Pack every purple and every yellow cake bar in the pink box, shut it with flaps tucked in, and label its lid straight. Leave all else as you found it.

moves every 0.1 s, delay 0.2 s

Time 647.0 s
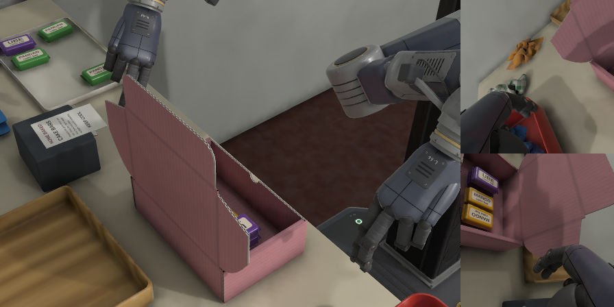C543 R456678487466594501491498400073t515502624i524590625m507591625r490540566l478539559e499648583 L555670390500600500581500559096t515512623i523394624m506394625r490460566l478461560e556661461

R468503539500514500500e510500514
R468503539500514501500
R467503539500514501500
R467503539501514500500
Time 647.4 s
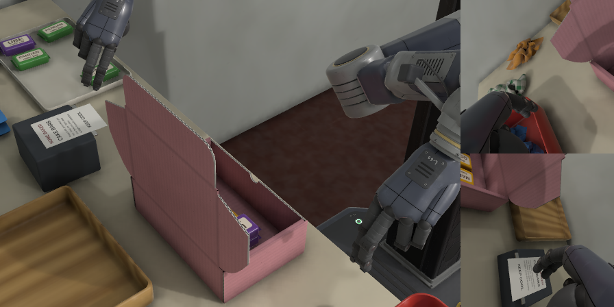C543 R443679503467594508473498404073t515502624i524590625m507591625r490540566l478539559e504648590 L555670390500600500581500559096t515512623i523394624m506394625r490460566l478461560e556661461

R467503538501514500500e504498506
R467504538500514501500e502496505
R467504539500514501500e501497503
R467504539501514500500e499497500
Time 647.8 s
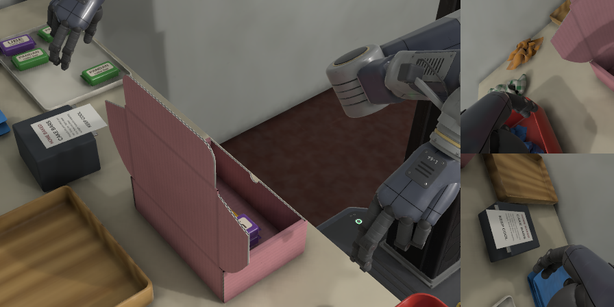C543 R429681520469594515453498412073t515502624i524590625m507591625r490540566l478539559e506648593 L555670390500600500581500559096t515512623i523394624m506394625r490460566l478461560e556661461

R467504539501514500500e497497498
R467504538500514501500e495497496
R467504538500514501500e494495495
R467505538500514501500
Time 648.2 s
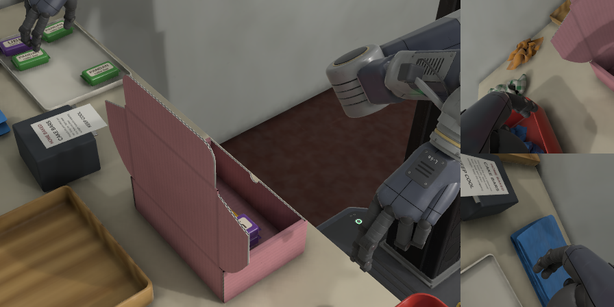C543 R414683538473594521435499424073t515502624i524590625m507591625r490540566l478539559e505647592 L555670390500600500581500559096t515512623i523394624m506394625r490460566l478461560e556661461

R467506538500514501500
R468507538500513500500
R473508533501511500500
R480508523501509501500
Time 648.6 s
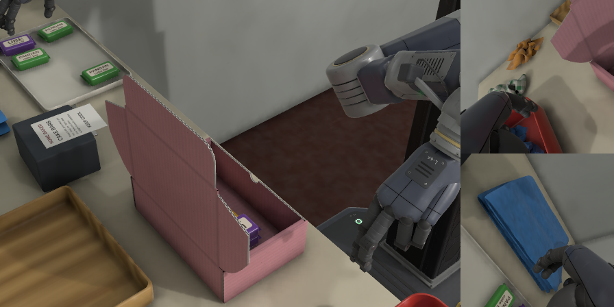C543 R398687558479594526419499441073t515502624i524590625m507591625r490540566l478539559e501645588 L555670390500600500581500559096t515512623i523394624m506394625r490460566l478461560e556661461

R489506513501505501500
R496502505500502501500
hold
hold
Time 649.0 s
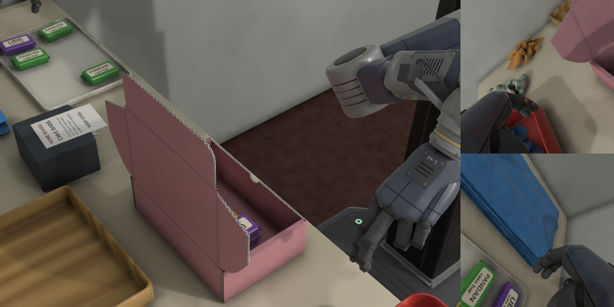C543 R392690565481594529414499449073t515502624i524590625m507591625r490540566l478539559e498644584 L555670390500600500581500559096t515512623i523394624m506394625r490460566l478461560e556661461

hold
hold
R502498499
hold
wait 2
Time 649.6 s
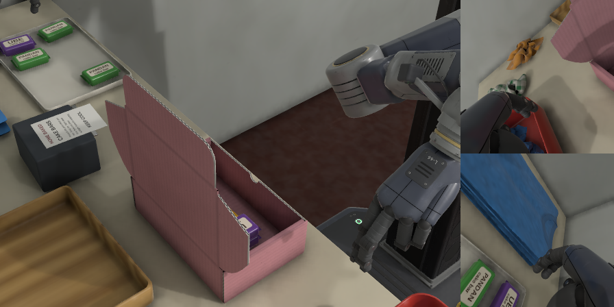C543 R392690565481594529414498449073t515502624i524590625m507591625r490540566l478539559e498644584 L555670390500600500581500559096t515512623i523394624m506394625r490460566l478461560e556661461

R499505503
R496514507e497501494
R493525512
R492531515
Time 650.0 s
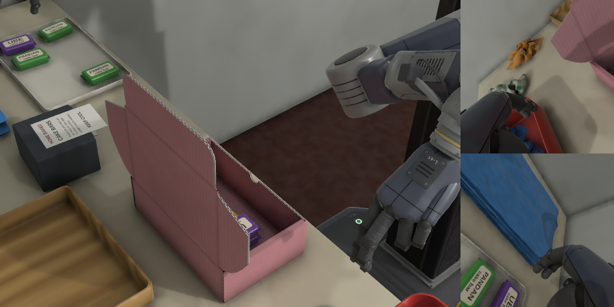C543 R391693567481594529414498449073t515502624i524590625m507591625r490540566l478539559e498645583 L555670390500600500581500559096t515512623i523394624m506394625r490460566l478461560e556661461

R496531510
R499527504
R501520501
R502515500
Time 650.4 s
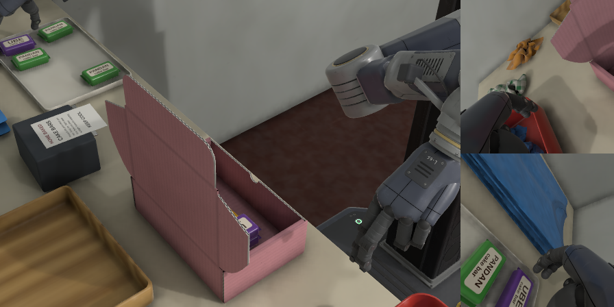C543 R388708571481594529414499449073t515502624i524590625m507591625r490540566l478539559e496649577 L555670390500600500581500559096t515512623i523394624m506394625r490460566l478461560e556661461

hold
R502501500
hold
Rt500505500i500495500m500495500
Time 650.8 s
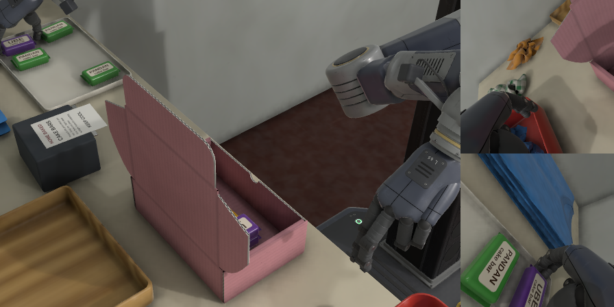C543 R388711571481594529414498449073t515502624i524590625m507591625r490540566l478539559e495650575 L555670390500600500581500559096t515512623i523394624m506394625r490460566l478461560e556661461

hold
Rt500505500i500495500m500495500
Rt501500500i500495500m500495500
Rt500504500i500498500m500499500
Rt500509500i500497500m500498499r500501498l501500498
Rt500515500i499496500m500497499r500500497
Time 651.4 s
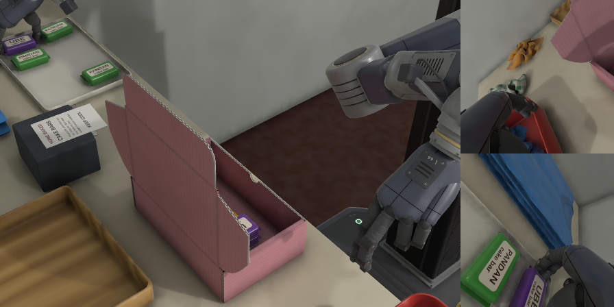C543 R388711571481594529414498449065t515504624i524585625m507585626r490540566l478539559e495650575 L555670390500600500581500559096t515512623i523394624m506394625r490460566l478461560e556661461

Rt501513500m500495499r500500497l501501497
Rt501513500i499493500m500493500r500500497
Rr500500497l501500498
Ri500493500r500500497l500500498
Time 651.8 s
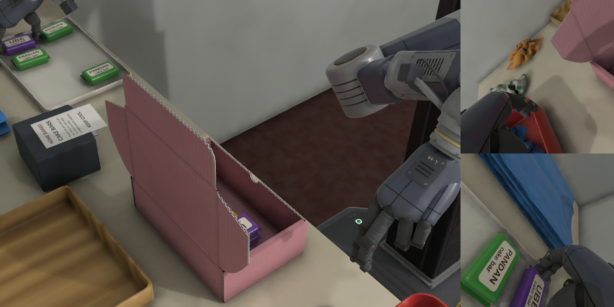C543 R388711571481594529414498449063t515507625i523586625m507586625r490540562l479540556e495650575 L555670390500600500581500559096t515512623i523394624m506394625r490460566l478461560e556661461

hold
Rr500500497l500500498
R502493500 Lt500492501i500511501m500508500
R502482500r500501497l500501498 Lt500488501i500515501m500512500
R506471495 Lt500488501i501513500m500512500
R514462487499499500500e508489523 Lt500488500i501511500m500512500
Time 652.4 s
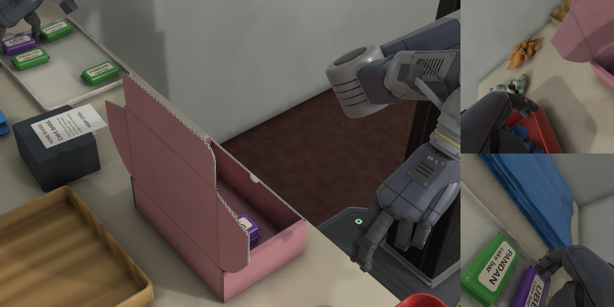C543 R388708571481594529414498449063t515507625i524585625m507586626r490540558l479540553e496649577 L555670390500600500581500559087t515505624i523405626m506401625r490460566l478461560e556661461

R524463478499497500500r500501499l500501499 Lt500487500i500512500m500512500
R532472470499495500500 Lt500487500i500513500m500512500
R536480465498495500500 Lt500488500i500512500m500512500
R537485463498495499500r499502499 Lt500489500i500511500m500512500
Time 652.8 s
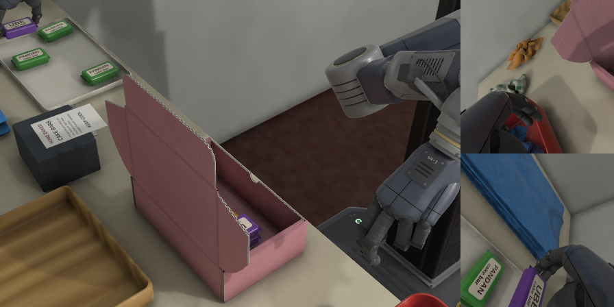C543 R395695564480594527416497446063t515507625i524585625m507586626r490541557l478541552e502647588 L555670390500600500581500559060t515492624i524418625m506414625r490460566l478461560e556661461

R538488462498495499500e511504511 Lt500490500i500505500m500511500
R538489462498495500500e509503509 Lt500496500i500504500m500505500
R538490462498495500500e507504505 Lt500497500m500503500
R538490462499495500500e504504502 Ll500500499
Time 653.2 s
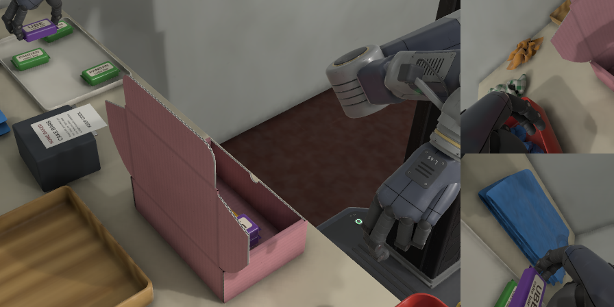C543 R412688546477595523421496439063t515507625i524585625m507586626r490543556l478542551e508649594 L555670390500600500581500559034t515478624i524429625m506429625r490460566l478461560e556661461

R538491462499496499500e501503499 Lt501491498i499505499m500506498r500500498l501499498
R538491462499496499500e498503496 Lt500498500i500501500m500502500r500500499l500500499
R537491461499496500500e496502494 Li500499500m500499500
R537491461499496500500e493501492 Lr500500501l500500501
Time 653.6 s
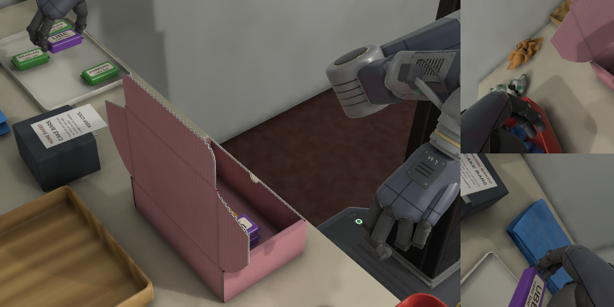C543 R428684529476595520425495434063t515507625i524585625m507586626r490543556l478542551e509651594 L555670390500600500581500559024t516473624i523433625m506433624r490460565l479461559e556661461

R537491462500497500500e490501489
R538492462500498500500e487500484
R537493461500498500500e485499481
R537494460e482498476
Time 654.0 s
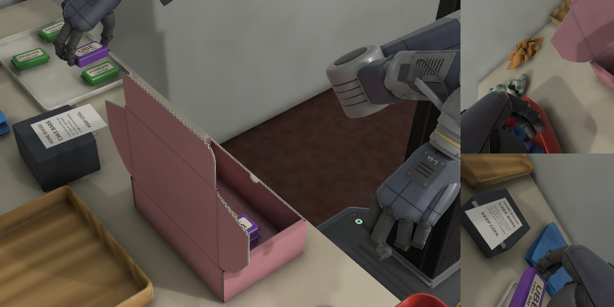C543 R443681511475595518428494431063t515507625i524585625m507586626r490543556l478542551e505652590 L555670390500600500581500559030t515475624i524431625m506430625r490460566l479461560e556661461

R537495460501499499500
R536495460
R535496459501500500500
R535499459e481496456
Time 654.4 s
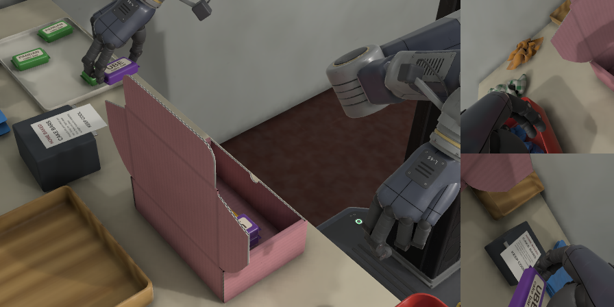C543 R458679493475595519429495430063t515507625i524585625m507586626r490543556l478542551e497651578 L555670390500600500581500559030t515475624i524431625m506430625r490460566l479461560e556661461

R534501458501502500500e482494452
R533502458501503500500
R532505457501503500500
R532508457502504500500
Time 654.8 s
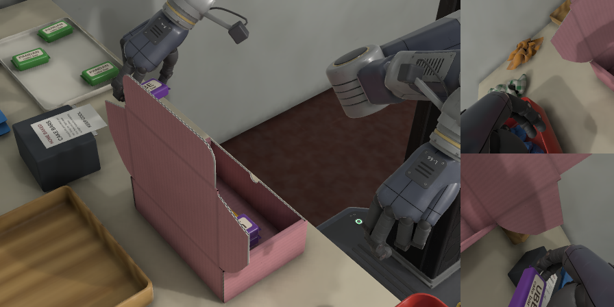C543 R471679477475595520427496431063t515507625i524585625m507586626r490543556l478542551e489650557 L555670390500600500581500559030t515475624i524431625m506430625r490460566l479461560e556661461

R531512458502504500500e502500442
R530516459501504500500e507501446
R526523462501505500500e512505453
R522532468501504500500e515510462
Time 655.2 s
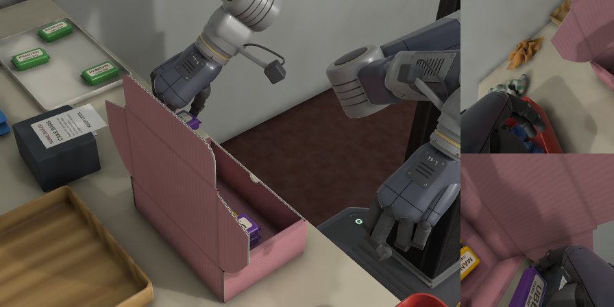C543 R485684456477594525423498436063t515507625i524585625m507586626r490543556l478542551e490651532 L555671390500600500581500559030t515475624i524431625m506430625r490460566l479461560e556661461

R516535478500503500500e514513476
R508532489
R503527497
R501522500
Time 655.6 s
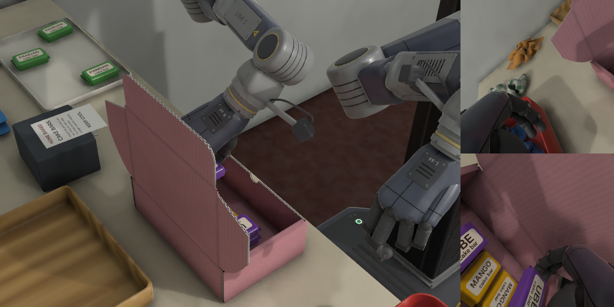C543 R492697446478594527420499440063t515507625i524585625m507586626r490543556l478542551e495656521 L555671390500600500581500559030t515475624i524431625m506430625r490460566l479461560e556661461

R501514501
R501505501
Rt500506500i500497500m500497500
Rt500501500i500500501m500499500
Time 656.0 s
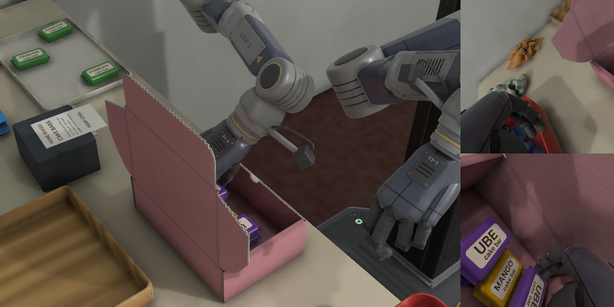C543 R492706445478594526420498440063t515507625i524585625m507586626r490543556l478542551e497659522 L555670390500600500581500559030t515475624i524431625m506430625r490460566l479461560e556661461

Rt500499500i500502500m500502500
Rt500497500i500503500m500503500
Rt500496500i500504499m500504500
Ri500503500
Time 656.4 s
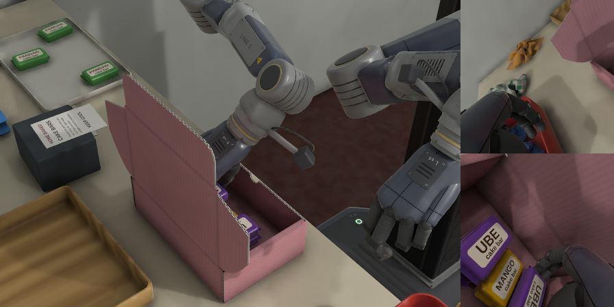C543 R492706445478594526420498440067t515505625i524587626m507587626r490543556l478542551e497659522 L555670390500600500581500559030t515475624i524431625m506430625r490460566l479461560e556661461

Rt500499500i500503500m500503500r500499502l500499503
Ri500501500r500498506
Rr500499504l501498506
Rr501497504
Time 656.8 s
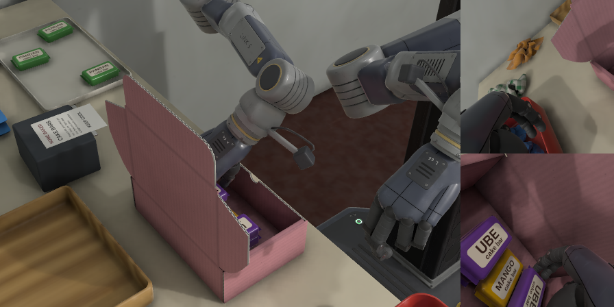C543 R492705445478594526420498440074t515502625i524591626m507591626r490542557l478541553e497659522 L555670390500600500581500559030t515475624i524431625m506430625r490460566l479461560e556661461

Rr500498504l500500503
Rl500500502
Rr500500502
Rr500501502
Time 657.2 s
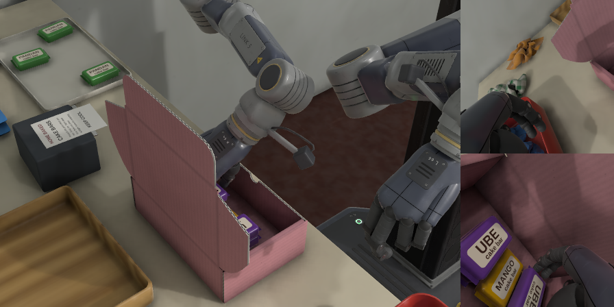C543 R492705445478594526420498440073t515503625i524591625m507592626r490539563l478540558e497659522 L555670390500600500581500559030t515475624i524431625m506430625r490460566l479461560e556661461

R500500501l501500501
L501499501
R500500502
hold
L500499501
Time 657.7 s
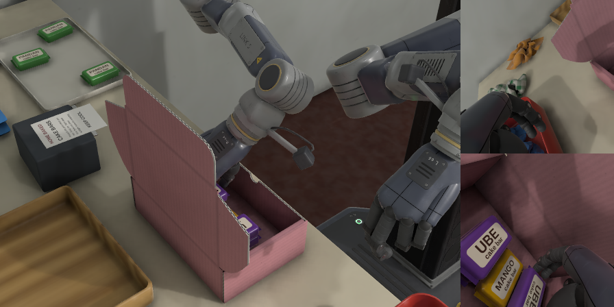C543 R492706446478594526420498440073t515503625i524591625m507592626r490540566l479539559e496659522 L555670390500600500581500559030t515475624i524431625m506430625r490460566l479461560e556661461

hold
R501498500 L500499501
R501489500 L499497504
R500478501t500503500i500496500m499496500e495489497 L497495506
R497466507498500499500t500511500i500488500m499488500e491485504 L496493507499500500500
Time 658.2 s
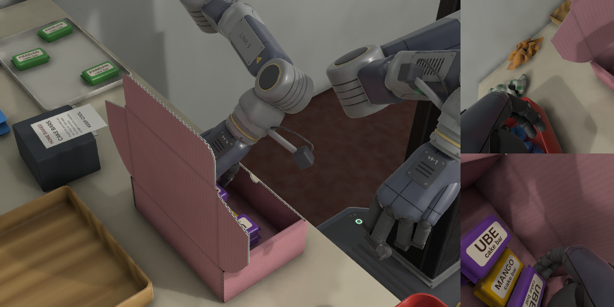C543 R492705446478594526420498440073t515503625i524591625m507592626r490540566l479539559e496658522 L554670390500600500581500559030t515475624i524431625m506430625r490460566l479461560e556661462

R493457513496499498500t500511500i500488500e488486515 L496493507
R489455521494498496500t500511500i500488500m500488500e486489527 L496493508499499500500e498495509
R484457526491498495500t500510500i500488500m500487500e487492537 L494492510e496491513
R481459528490498494500t500509500i500495500m500494500 L492489511e493486516
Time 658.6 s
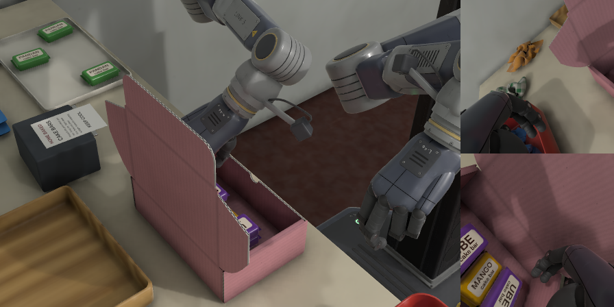C543 R490689449480595522421497439053t515512625i524579625m506581626r490540566l479539559e491653528 L553668393500600499580500560030t515475624i524431625m506430625r490460566l479461560e555659465

R479460528490498493500t500508500i500495500m500494499 L492488512e492481518
R477460524490499492500t500502500i499497500m500496499 L492488513500499501500e494481520
R475459518490500492500t500502500i500498500m500498500 L492488513e497487517
R472459506490500492500t500503499i500498499m500498499 L493490511e499490512
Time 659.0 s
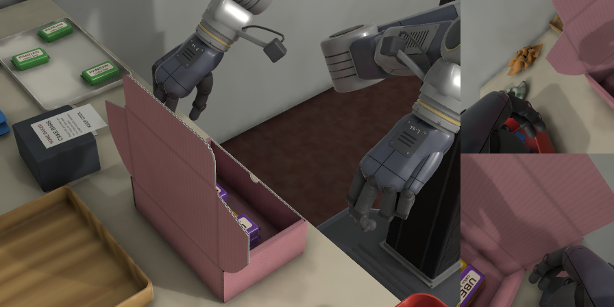C543 R480670462491599505422495438032t515523625i524570625m506570625r490540566l479539559e488650546 L548662398500600498580501561030t515475624i524431625m506430625r490460566l479461560e553652473

R469463495490500491500t500502500i501500500m500501500 L495491508e498489510
R469474480491501491500i500501500 L497492506501500500500e497487509
R472487470493502491500i500501500 L498493506501501500500e497486508
R480499472495503494500 L498493505e498487507
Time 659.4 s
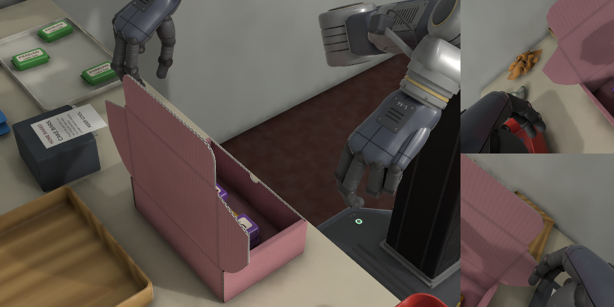C543 R467654460504599490421497439029t515525624i524569625m506569625r490540566l479539559e487646548 L546658403499600499579501561030t515475624i524431625m506430625r490460566l479461560e552647478

R489508480497502497500 L499493505501501500500e498489506
R497507490 L500495504e499493503
Le499498502
hold
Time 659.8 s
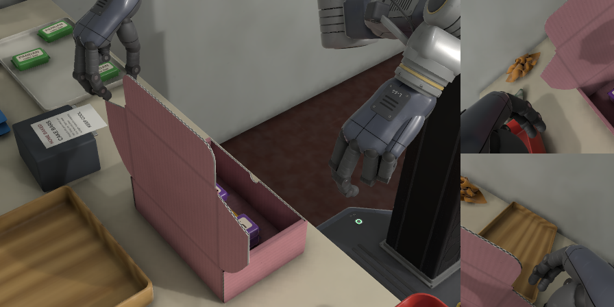C543 R461656451510598485420499441030t515525625i524569625m506570625r490540566l479539559e487645542 L545656404499600500580500560030t515475624i524431625m506430625r490460566l479461560e551642481

R501500500
hold
hold
R502499500
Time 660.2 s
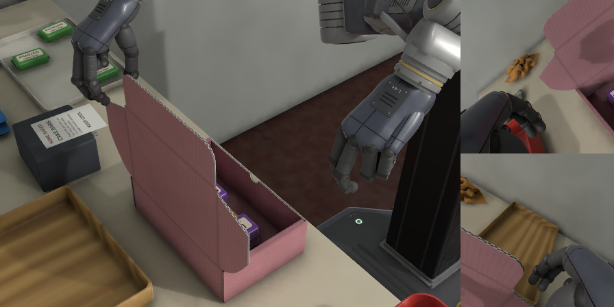C543 R460656450510598484420499441030t515525625i524569625m506570625r490540566l479539559e487646542 L544656405500600500580500560030t515475624i524431625m506430625r490460566l479461560e551642481

R502499499 L502500499
hold
hold
hold
L501499500
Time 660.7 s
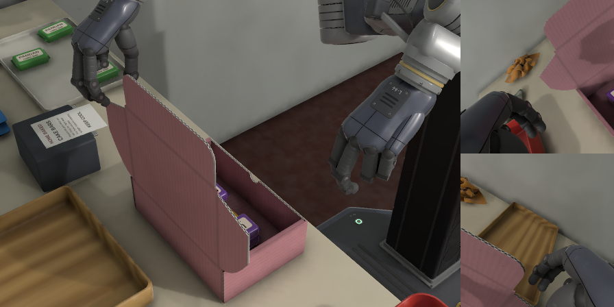C543 R461656450510598485420499441030t515525625i524569625m506570625r490540566l479539559e487645541 L545656404500600500580500560030t515475624i524431625m506430625r490460566l479461560e551642480

L501497498499499501500
L499492495497499502500e500502495
L498486491496498504500e499504491
L497480488494497506500e499505487
L496475485492497508500e498506485
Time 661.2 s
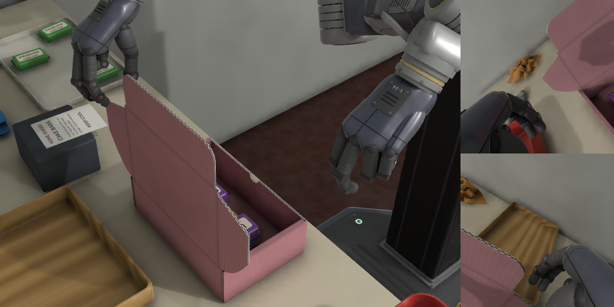C543 R461656450510598484420499441030t515525625i524569625m506570625r490540566l479539559e487645541 L544653402497600496579505561030t515475624i524431625m506430625r490460566l479461560e551643478

L495470484491497509500e498507481
L494464484489497510500e499508478
R502499500 L494460484488497510500e500509476
L493457486487498511500e501510472
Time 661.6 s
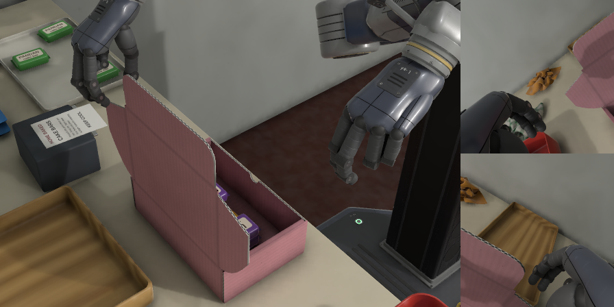C543 R461656450510598484420499441030t515525625i524569625m506570625r490540566l479539559e487645541 L541642396486598485575521563030t515475624i524431625m506430625r490460566l479461560e550646470

L492455490486499511500e503511470
L491454494485500510500e505512468
L489455499485502510500e507512466
L487459505486504508500e509512465
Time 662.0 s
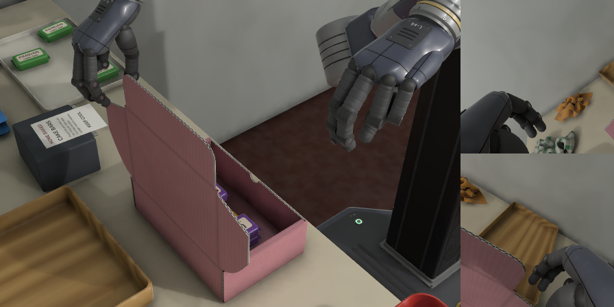C543 R461656450510598485420499441030t515525625i524569625m506570625r490540566l479539559e487645541 L536622390472589465568544558030t515475624i524431625m506430625r490460566l479461560e551650457

L485465511486506506500e512512464
L482472515487507504500e515513464
L479480519489508502500e518513462
L478488520491510501500e520510462
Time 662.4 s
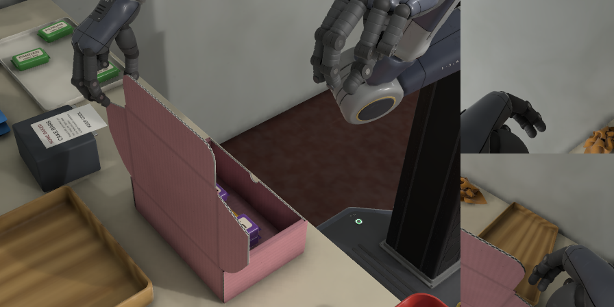C543 R461656450510598484420499441030t515525625i524569625m506570625r490540566l479539559e487645541 L529605392460577450566562542030t515475624i524431625m506430625r490460566l479461560e555654441

L477497519494511499500e523508461
L476502517497511498500e526503458
L475507513501511496500e529497456
L475514509505511494500e532491455
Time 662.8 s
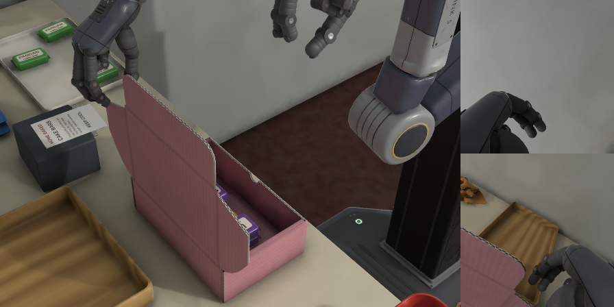C543 R461656450510598484420499441030t515525625i524569625m506570625r490540566l479539559e487645541 L517601402453571448572565523030t515475624i524431625m506430625r490460566l479461560e564657424

L478521504509509493500e534487457
L482529497513506491500e536486461
L488534492516503490500e537484466
L496538487518500489500e538485470
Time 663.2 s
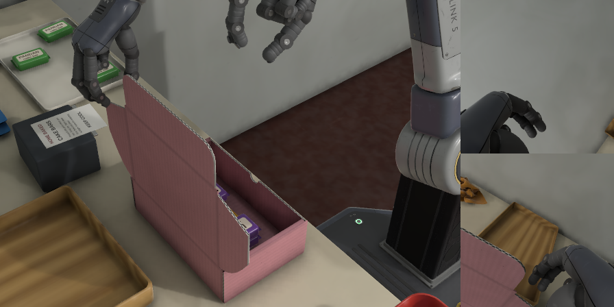C543 R461656450510598485420499441030t515525625i524569625m506570625r490540566l479539559e487646541 L508609404455580460581556520030t515475624i524431625m506430625r490460566l479461560e578651405

L503540483519497489500e537486475
L508539481519494490500e536486479
L512537480519492491500e535486483
L515534480518491491500e531488487
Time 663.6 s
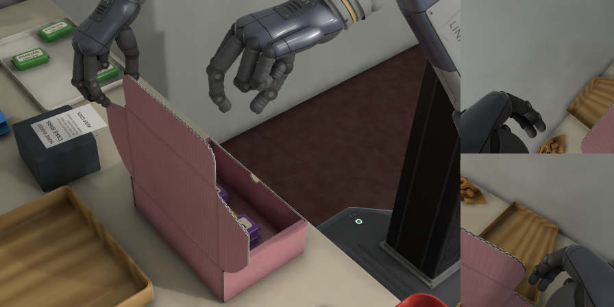C543 R461656450510598485420499441030t515525625i524569625m506570625r490540566l479539559e487646541 L507630398473595485588531536030t515475624i524431625m506430625r490460566l479461560e594645393

L516529482516491492500e527489490
L515524485514491494500e523491493
L513518487511492496500e518492495
L511514490508493497500e513495497
